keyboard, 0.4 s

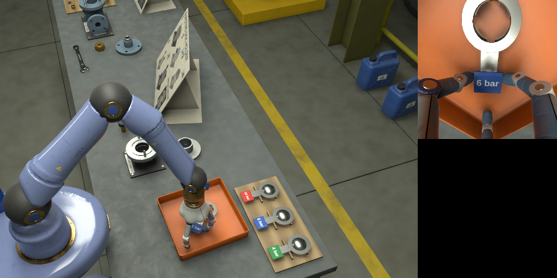R -46 1201 740, -1 100 0, 62 0 -78, 67, tips 0 -31 145, 26 19 148, -53 31 147. Base. Camera 1222, 0 73 68, 100 0 0

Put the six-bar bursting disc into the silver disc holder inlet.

> z19 thumb 0 -1 1 index 1 -3 -1 middle -2 1 0
